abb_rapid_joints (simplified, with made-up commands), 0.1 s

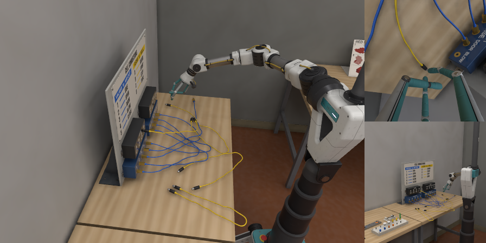R joints 63 77 -80 68 97 -43 -13, 589 -737 64, 50 -1 -87, 87 -1 50, 35, tips 0 41 169, 13 7 200, -13 8 200. Torso joints 451. Base. Camera 663 789 1052, -7 -79 -61, -100 7 3
MoveAbsJ [63.3,77.3,-79.7,67.7,97.0,-43.3,-13.0], v10, fine, tool0;
g_MoveTo 34.7;
Set_thumb [0.0,40.7,169.4];
Set_index [13.1,7.5,199.5];
Set_middle [-13.4,7.7,199.7];
Set_torso [450.6];
Set_base [0.0,0.0,0.0];

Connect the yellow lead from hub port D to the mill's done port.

MoveAbsJ [62.7,77.5,-80.9,69.7,93.3,-41.2,-5.7], v80, fine, tool0;
g_MoveTo 34.6;
Set_thumb [0.0,41.2,169.7];
Set_index [13.0,7.5,199.6];
Set_middle [-13.3,7.6,199.7];
Set_base [0.0,0.1,0.0];
